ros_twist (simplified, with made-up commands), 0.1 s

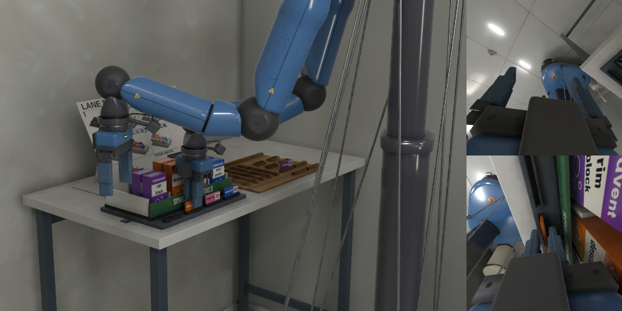R 426 -10 33, 2 -1 -100, 91 -41 3, 18. L 495 328 175, 0 0 -100, 0 -100 0, 94. Base. Camera -153 1758 640, 25 -94 -25, -97 -26 0

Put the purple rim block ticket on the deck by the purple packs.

right_twist: {linear: {x: 0.000, y: 0.001, z: 0.063}, angular: {x: 0.00, y: 0.00, z: 0.00}}
right_gripper: {position: 0.018}
left_twist: {linear: {x: 0.000, y: 0.000, z: 0.000}, angular: {x: 0.00, y: 0.00, z: 0.00}}
left_gripper: {position: 0.094}
cmd_vel: {linear: {x: 0.000, y: 0.000}, angular: {z: 0.00}}
